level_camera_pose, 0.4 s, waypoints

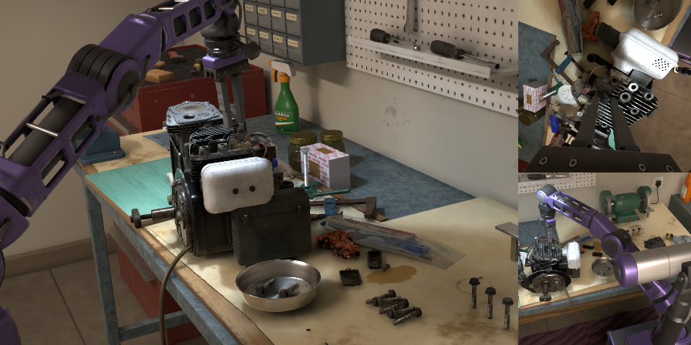R -77 400 1504, 6 99 11, -77 12 -62, 21. Camera 663, -2 32 95, 100 7 0
R481600626506599511423512438021

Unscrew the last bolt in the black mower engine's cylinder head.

R481601626506599511404503527021
